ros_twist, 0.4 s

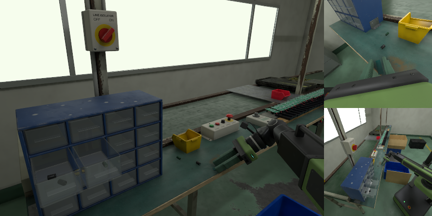R 297 -621 17, 77 10 -63, 13 -99 0, 32. Camera 401 89 493, 16 -93 -33, -99 -17 0

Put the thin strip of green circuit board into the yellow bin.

twist: {linear: {x: 0.002, y: 0.000, z: 0.006}, angular: {x: 0.00, y: 0.00, z: 0.00}}
gripper: {position: 0.000}
